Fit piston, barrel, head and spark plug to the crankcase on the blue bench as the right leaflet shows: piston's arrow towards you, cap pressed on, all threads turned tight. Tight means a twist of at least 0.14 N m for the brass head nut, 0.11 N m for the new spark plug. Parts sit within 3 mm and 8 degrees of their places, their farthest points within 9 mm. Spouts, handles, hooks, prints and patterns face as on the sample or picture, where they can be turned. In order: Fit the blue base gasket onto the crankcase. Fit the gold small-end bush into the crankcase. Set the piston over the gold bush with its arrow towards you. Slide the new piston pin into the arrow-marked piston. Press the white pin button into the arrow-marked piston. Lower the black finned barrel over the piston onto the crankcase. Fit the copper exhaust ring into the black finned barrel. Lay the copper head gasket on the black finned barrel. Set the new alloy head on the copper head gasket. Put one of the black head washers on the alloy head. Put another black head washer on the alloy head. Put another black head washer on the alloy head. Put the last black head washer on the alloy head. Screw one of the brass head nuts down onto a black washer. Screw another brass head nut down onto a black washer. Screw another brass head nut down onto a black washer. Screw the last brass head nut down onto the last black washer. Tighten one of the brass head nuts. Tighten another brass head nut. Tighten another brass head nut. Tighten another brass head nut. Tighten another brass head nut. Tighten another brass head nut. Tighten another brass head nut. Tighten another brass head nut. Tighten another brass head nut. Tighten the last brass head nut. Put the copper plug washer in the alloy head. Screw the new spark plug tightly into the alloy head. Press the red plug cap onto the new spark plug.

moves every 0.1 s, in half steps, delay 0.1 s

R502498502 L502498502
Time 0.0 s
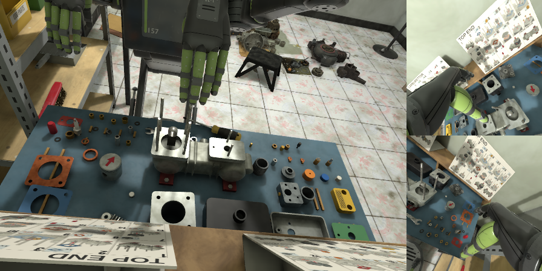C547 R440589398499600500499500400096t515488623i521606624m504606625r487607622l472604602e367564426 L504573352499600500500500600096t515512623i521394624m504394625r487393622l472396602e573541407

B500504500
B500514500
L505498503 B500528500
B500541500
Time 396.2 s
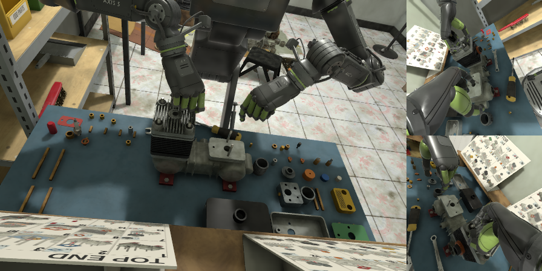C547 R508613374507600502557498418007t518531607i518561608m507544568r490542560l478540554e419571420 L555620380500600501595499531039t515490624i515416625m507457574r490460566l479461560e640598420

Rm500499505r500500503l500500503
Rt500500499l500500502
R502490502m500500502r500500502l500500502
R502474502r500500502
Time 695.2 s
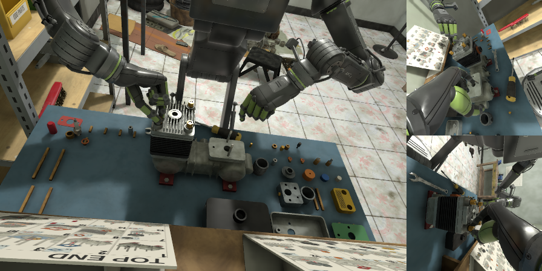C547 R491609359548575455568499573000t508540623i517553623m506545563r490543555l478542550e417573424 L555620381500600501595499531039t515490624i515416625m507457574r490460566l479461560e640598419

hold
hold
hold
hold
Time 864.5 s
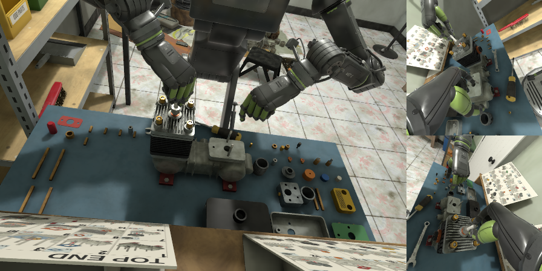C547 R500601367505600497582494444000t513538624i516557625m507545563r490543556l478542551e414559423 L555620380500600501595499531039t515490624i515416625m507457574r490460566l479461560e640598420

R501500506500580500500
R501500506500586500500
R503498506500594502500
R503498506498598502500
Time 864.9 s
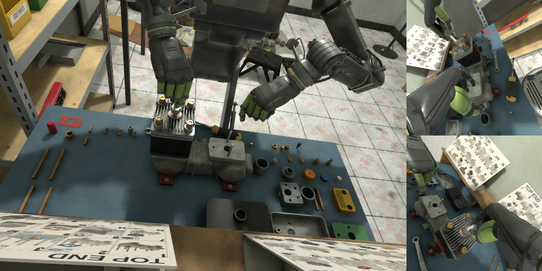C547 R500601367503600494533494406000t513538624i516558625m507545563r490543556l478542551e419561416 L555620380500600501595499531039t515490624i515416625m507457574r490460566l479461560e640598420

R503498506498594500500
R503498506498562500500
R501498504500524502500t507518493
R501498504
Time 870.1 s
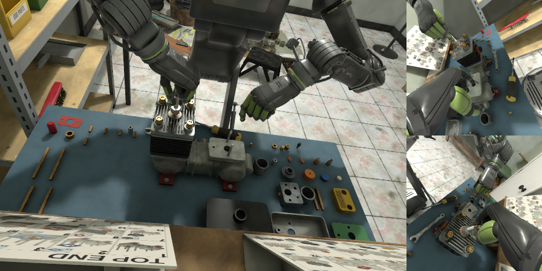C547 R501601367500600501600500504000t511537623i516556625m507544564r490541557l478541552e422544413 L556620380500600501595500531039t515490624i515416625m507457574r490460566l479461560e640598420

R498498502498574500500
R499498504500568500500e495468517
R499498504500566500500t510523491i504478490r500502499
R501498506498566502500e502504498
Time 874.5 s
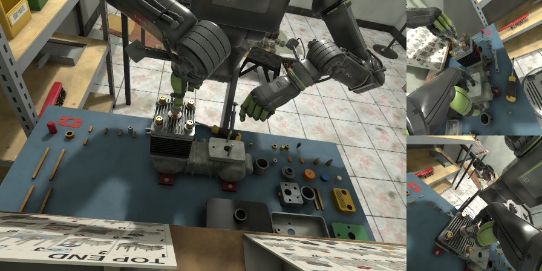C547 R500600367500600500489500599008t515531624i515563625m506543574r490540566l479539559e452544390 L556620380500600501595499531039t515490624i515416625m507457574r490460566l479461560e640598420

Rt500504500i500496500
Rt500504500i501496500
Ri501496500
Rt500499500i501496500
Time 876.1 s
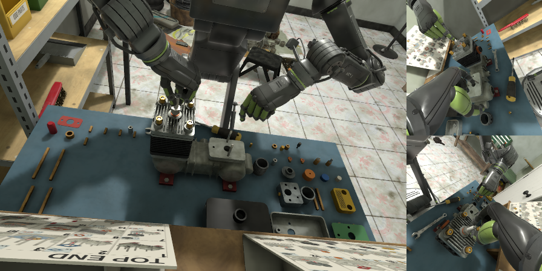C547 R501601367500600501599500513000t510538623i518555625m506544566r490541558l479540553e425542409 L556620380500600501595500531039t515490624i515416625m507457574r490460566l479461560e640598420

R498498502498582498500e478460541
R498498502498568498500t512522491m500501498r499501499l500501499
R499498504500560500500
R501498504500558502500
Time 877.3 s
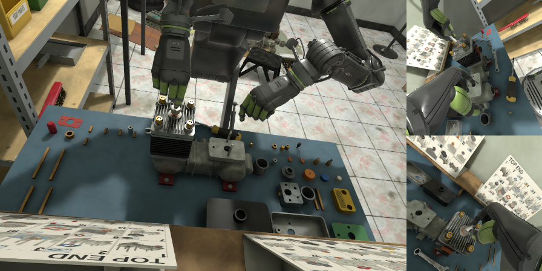C547 R499601367501600500487500401000t513538624i518556625m506545562r490543556l478541551e428538407 L555620380500600501595499531039t515490624i515416625m507457574r490460566l479461560e640598420

R505498503498520502500
hold
hold
R504500501500500502500t507518493i502484493
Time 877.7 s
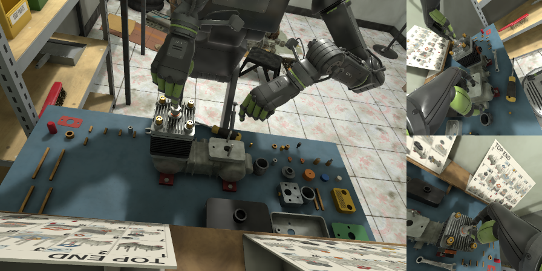C547 R499601367500600500478500402000t519537624i516557625m506545562r490543556l478541551e430538405 L555620381500600501595499531039t515490624i515416625m507457574r490460566l479461560e640598420

R506498501500492502500t500506498i501494498
R508498500500456502500t496499500i501501500
R506498501500418500500t496497500i500503500e448508555
R500498502500406500500t498495500i500504500
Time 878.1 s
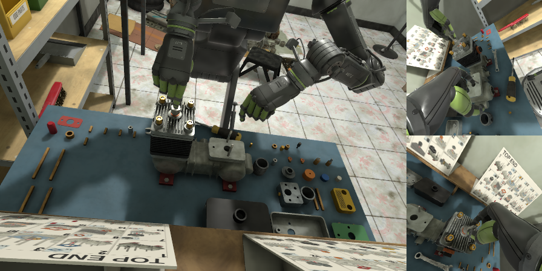C547 R500601367500600501500501400001t516536624i516559625m506545562r490543556l478541551e428538407 L556620380500600501595499531039t515490624i515416625m507457574r490460566l479461560e640598420

R498498502498408500500t499494500i499505500m500499505r500498504l500500503e459500553
R498498502498416500500i499503500m500499504l500499503
R500496500500424500500t500498500m500499507r500498507l501498506
R500498500500428500500m500500504r500500504l500499503
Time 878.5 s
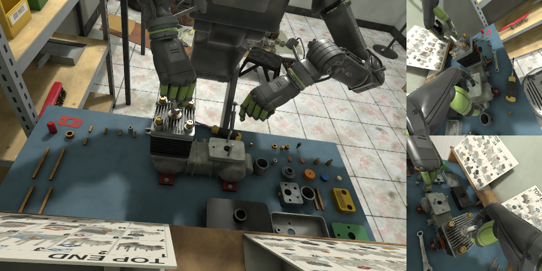C547 R500601367499600501567501425009t515530624i515564625m506543567r490541560l478540555e418539419 L555620381500600501595499531039t515490624i515416625m507457574r490460566l479461560e640598420

R502498500498430498500m500500503r500500504l500500503
R502498500498432498500m500500502l500500502e500526492
R500498502500432500500m500500502r500500502e506548480
R501498504500420500500m500500502r500500502
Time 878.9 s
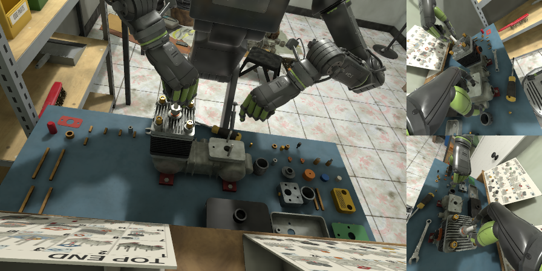C547 R500601367500600500593500462009t515530624i515564625m506543571r490541564l478540558e417542419 L555620380500600501595499531039t515490624i515416625m507457574r490460566l479461560e640598420

R501500504500406500500m500500502l501500501
R503498504500398500500m500500502r500499501
R505498503500398500500
R504498501500398500500m500501501l500499501
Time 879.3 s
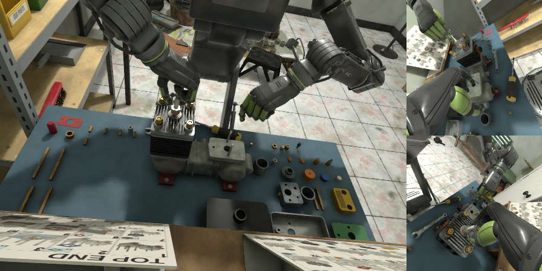C547 R500601367500600500592499540009t515530624i515564625m507543573r490540566l479540559e427551406 L555620380500600501595499531039t515490624i515416625m507457574r490460566l479461560e640598420

R502498502500398500500e573506437
R501498504498398500500e575490445
R499498504498398500500
R499498504498398502500e573490457
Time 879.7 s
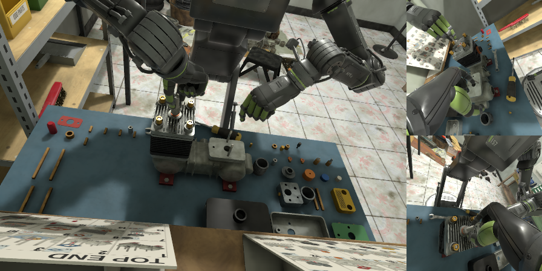C547 R501601367502600500537499593009t515530624i515564625m507544574r490540566l478539560e443551395 L556620380500600501595499531039t515490624i515416625m507457574r490460566l479461560e640597420

R500498502498402502500e569468466
R500498500498432502500e547462481
hold
R496496503
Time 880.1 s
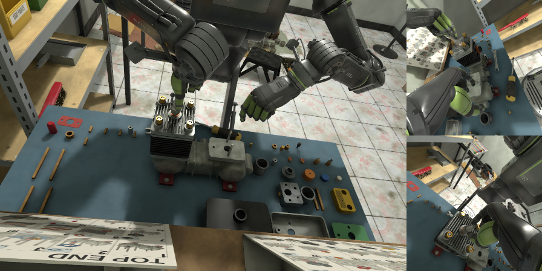C547 R501601367500600501489500599009t515530624i515564625m507544574r490540566l478539560e452545390 L556620380500600501595500531039t515490624i515416625m507457574r490460566l479461560e640598420

R496498503500500500500
hold
Rt500503500i500497500
Rt500504500i500496500
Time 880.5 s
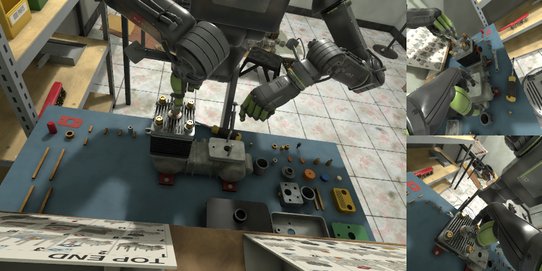C547 R501601367501600501489499599008t515530624i515563625m507544574r490540566l478539560e452545390 L556620380500600501595499531039t515490624i515416625m507457574r490460566l479461560e640598420

Rt500504500i500496500e506486499
Rt500504500i501496500
Rt500504500i501496500e506486499
Ri501495500
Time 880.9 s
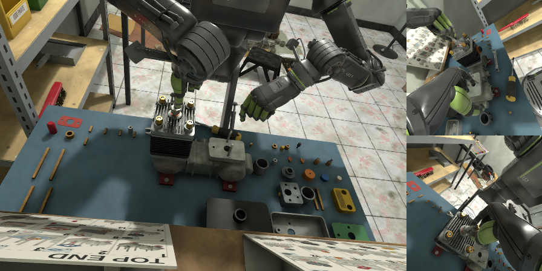C547 R501601367500600501489499599002t515535624i516559626m507544574r490540566l478539560e453543390 L556620380500600501595499531039t515490624i515416625m507457574r490460566l479461560e640598420

Rt500505498i500494498l501500499
Rt501514495i502486494m500500497r500500497l501500498
R498500502500502500500t502522491i504478490l501500497
R498498500498534500500t502522491i504479490m500500497r500500497
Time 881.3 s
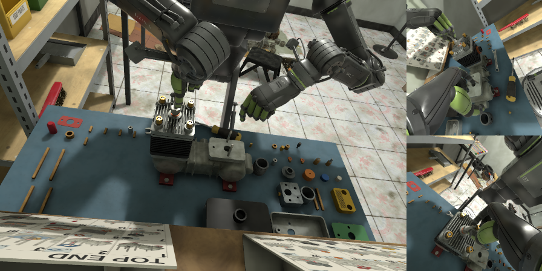C547 R501601367500600501490499599000t515536624i516556625m507544572r490540564l479539558e453542390 L556620380500600501595500531039t515490624i515416625m507457574r490460566l479461560e640598420

R498498500498576500500t503522491i504478490m500500497r500500497l501500497e455504521
R496498503500596500500m500500497r500500497
R496498501500602498500m500500497r500500497l500500498
R498498500500602498500t507522491m500500497r500500497l500500498
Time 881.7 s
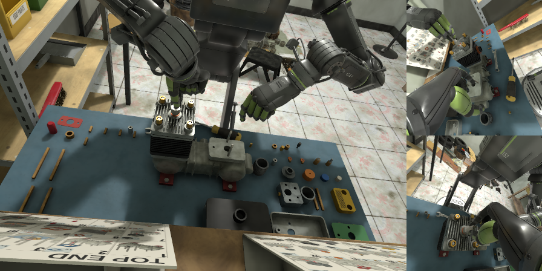C547 R501601367500600500552500586000t511537623i518556625m507544568r490540561l479539555e440544397 L556620380500600501595500531039t515490624i515416625m507457574r490460566l479461560e640598420

R498498500500602500500e427498555
R498498502500604500500t509522491m500500497r500501498l500501498
R498498502500604498500e437484563
R496498503500600498500
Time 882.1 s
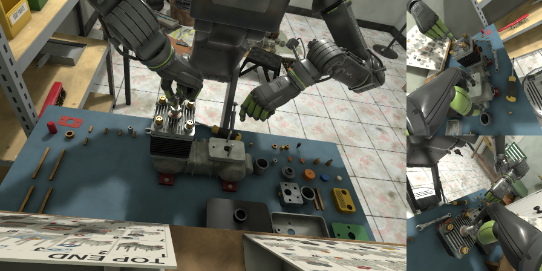C547 R501601367500600500597500526000t512537623i518556625m507544564r490540558l479540552e426542409 L556620380500600501595500531039t515490624i515416625m507457574r490460566l479461560e640598420

R496498503500596500500t509522491m500501498r499501499l500501499
R499498504500586500500
R499498504498574498500e486464531
R499498504498566498500t510522491r500501499l500501499
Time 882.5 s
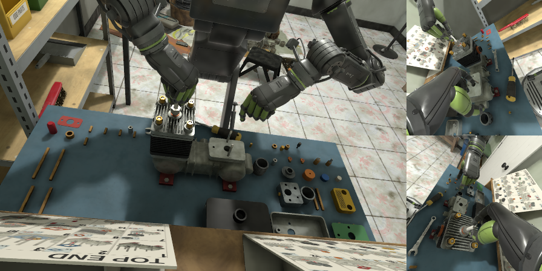C547 R500601367500600501595501468000t512537623i518556625m507545563r490541557l478541552e420538417 L556620380500600501595499531039t515490624i515416625m507457574r490460566l479461560e640598420

R501498506500564500500
R501500506502562502500e498498502
R501500506500562500500t510522491r500502499e493528497
R502500508500566500500e496540489
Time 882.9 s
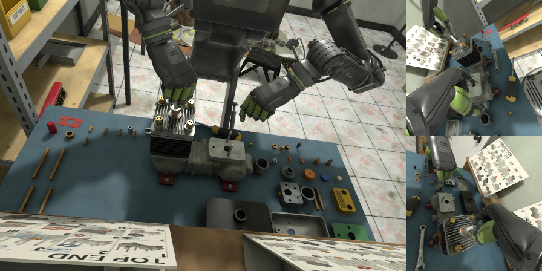C547 R500601366500600500565500424000t513537623i518556625m507545563r490542556l478542551e418535420 L555620380500600501595499531039t515490624i515416625m507457574r490460566l479461560e640598420

R501500506500578500500e514546469
R503500506500592502500
R503500506500600500500
R505500505498594500500
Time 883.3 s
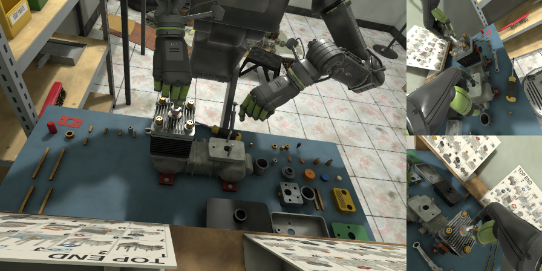C547 R499601367500600500505500400000t514537624i518556625m507545563r490543556l478542551e424540411 L555620380500600501595499531039t515490624i515416625m507457574r490460566l479461560e640598420

R505498505498560502500
Rt510522490i503479490
hold
R503498504500500500500t510522491i504480491
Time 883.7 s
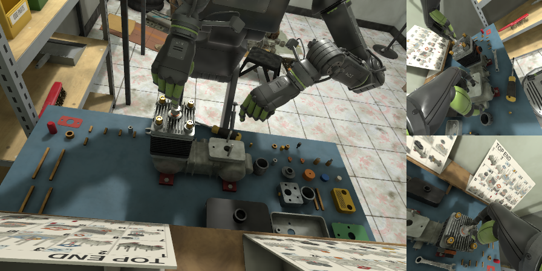C547 R499601367499600500479499402000t516537624i516556625m507545562r490543556l478542551e430540405 L555620380500600501595499531039t515490624i515416625m507457574r490460566l479461560e640598420

Rt506517494i503484494
Rt500506498i501494498
R506498501500494500500t498499500i500501500
R506500501500458500500t498497500i499503500e471500528
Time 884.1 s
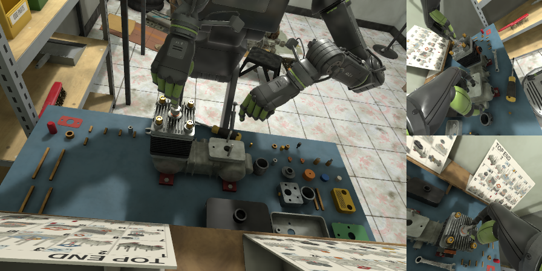C547 R499601367500600500479499402000t517536624i516558625m507545562r490543556l478542551e430540405 L555620380500600501595499531039t515490624i515416625m507457574r490460566l479461560e640598420

R502500502502420500500t500496500i500504500
R498496502500406500500
R498496502500408498500t500497500i500502500m500500502r500499502l500499501e456500556
R498498502500416498500i499502500m500497504r500496504l501498505
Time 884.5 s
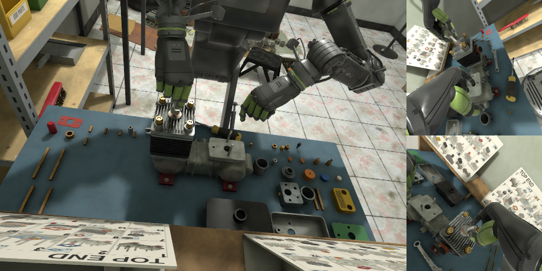C547 R500602367499600501535501406006t516532624i516562625m507545563r490543556l478542551e421541414 L556620381500600501595500531039t515490624i515416625m507457574r490460566l479461560e640598420

R500496500500424498500m500500505r500499505l500499504
R502498500498428498500m500498505r500499503l501498504
R502498500498430498500m499500507r500501504l501499504
R500498502500430500500t499499501l501500504e508500488
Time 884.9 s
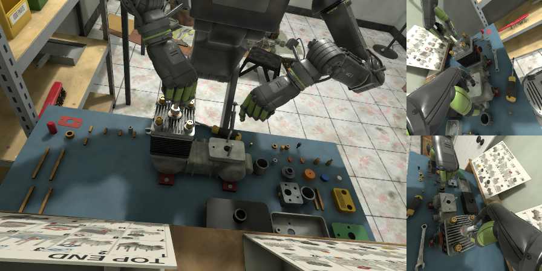C547 R500602367500600500584500446007t516531624i515564625m507543570r490541562l479539557e417542420 L555620380500600501595499531039t515490624i515416625m507457574r490460566l479461560e640598420

R502496502500428500500r500500503
R502496502498420500500m500501502
R503498504500412500500r500499501l500500501
R503498504500406500500r500499501e546520442
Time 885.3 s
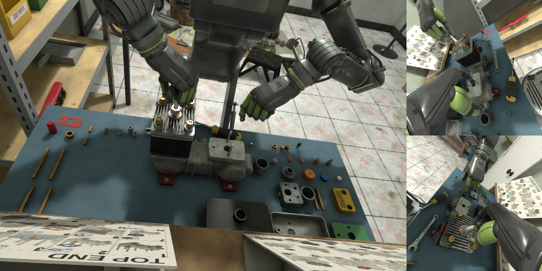C547 R500601367500600500600500502009t515530625i515564625m506544574r490541565l479539559e421545413 L555620380500600501595499531039t515490624i515416625m507457574r490460566l479461560e640598420

R503498504500400500500r500499501
R503498504500398500500r500500501e565508436
R503498504500398500500
R500498502498398500500
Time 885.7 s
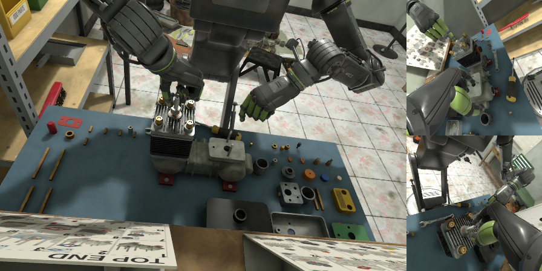C547 R501601367501600500571499571009t515530625i515564625m506544574r490540566l479539560e435548400 L555620380500600501595499531039t515490624i515416625m507457574r490460566l479461560e640598420

R500498502498398500500e574500451
R501500504500398502500
R500498502498400502500e569480466
R498498502498430502500e551470478
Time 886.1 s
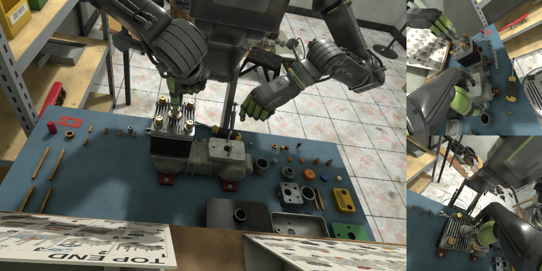C547 R501601367501600501511499599009t515530625i515564625m506544574r490540566l479539560e446548393 L556620380500600501595499531039t515490624i515416625m507457574r490460566l479461560e640598420

R498496502500470502500
hold
hold
hold
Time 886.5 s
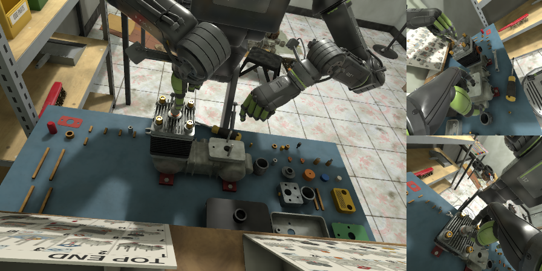C547 R501601367500600501489499599009t515530625i515564625m506544574r490540566l479539560e453544390 L556620380500600501595499531039t515490624i515416625m507457574r490460566l479461560e640598420

R498500502498500500500
Rt500507500i500495500
hold
Rt500507500i501495500
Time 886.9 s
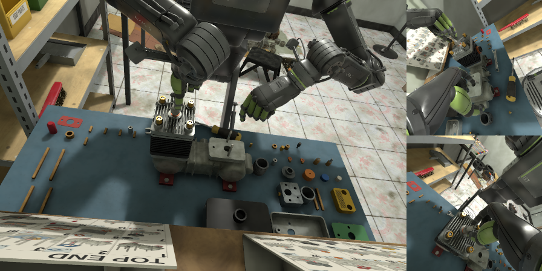C547 R501601367500600500489500599003t515534625i515560626m506544574r490540566l479539560e452544390 L556620380500600501595500531039t515490624i515416625m507457574r490460566l479461560e640598420

Rt500502499i501494500
Ri500496500
Rt501510497i501493497r500500499l500500499
Rt502519493i503485493m500500497r500500497l500500497
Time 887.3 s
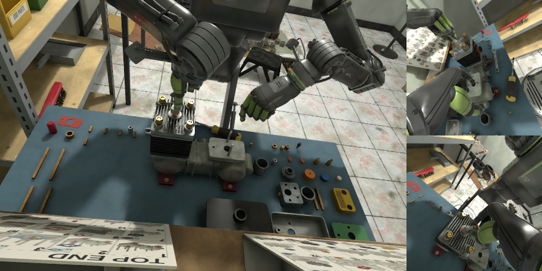C547 R500601367500600500489500599000t515535625i516557626m506544574r490540566l479539560e452544390 L556620380500600501595500531039t515490624i515416625m507457574r490460566l479461560e640598420

Rt503527489i504477489l501500497
R500498502500512500500m500500497r500500497
R498498502500552500500m500500497r500500497l501501498
R498498502500586500500i502477489m500500497l500500498e448500527
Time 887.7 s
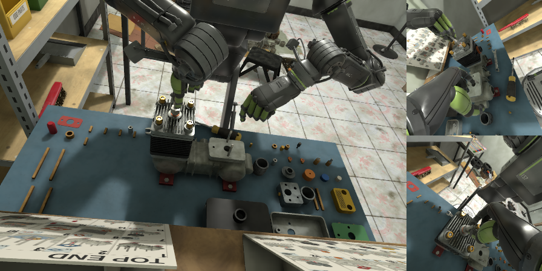C547 R501601367500600500506500600000t514538624i519557625m506544570r490540562l479540556e450545392 L556620380500600501595500531039t515490624i515416625m507457574r490460566l479461560e640598420

R496498503500598498500t504524490m500500497r500500497l500500498
R498498502500600498500t507524490m500500497l500500498
R500498502500602500500t509524490i504478490m500500497r500501497l500501498e428498551
R500496502500602500500
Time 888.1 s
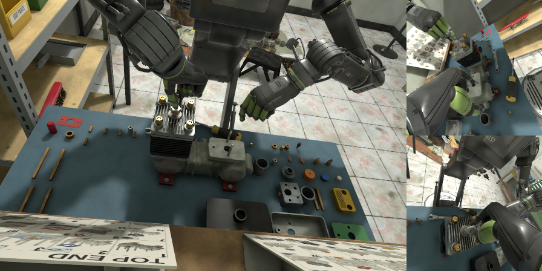C547 R500601367500600500566500575000t511538624i516556625m506544567r490540559l479540554e438545398 L555620380500600501595499531039t515490624i515416625m507457574r490460566l479461560e640598420

R500498502500602500500t510524490m500500497l500501498e433490562
R498498502500600500500r499501498
R498498502498596500500e452476558
R501498504498590498500
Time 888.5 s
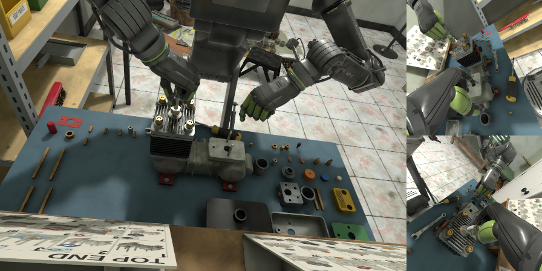C547 R500601367500600501600500500000t512538624i518557625m506544563r490542556l478541552e422541413 L555620380500600501595499531039t515490624i515416625m507457574r490460566l479461560e640598420

R501498504498578498500t510524490m500501499r500502499l500501499e483458536
R501498504500566500500
R501498504500560502500
R501498504500558502500t511524490
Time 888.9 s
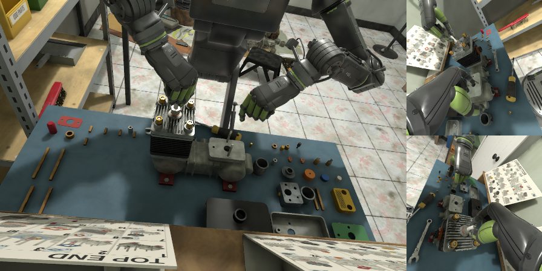C547 R500602367500600501586500448000t512538624i518557625m506545563r490543555l478542551e419533419 L555620380500600501595499531039t515490624i515416625m507457574r490460566l479461560e640598420

R501498506500558502500e502498500
R501498504500560502500e498528492
R501500504498566502500t512524490e499542484
R503500504498578502500e512544467
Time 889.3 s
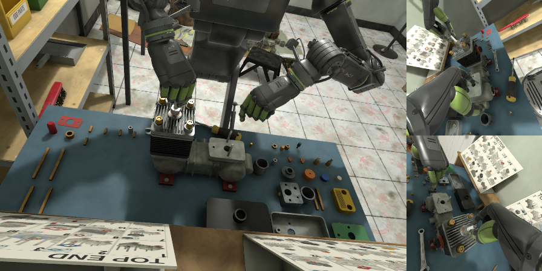C547 R500602367500600500553500415000t512538624i518557625m506545563r490543555l478542551e419536419 L555620380500600501595499531039t515490624i515416625m507457574r490460566l479461560e640598420

R503498504500592502500
R503498504500600502500
R503498504498592502500
R503498504498554502500t512524490
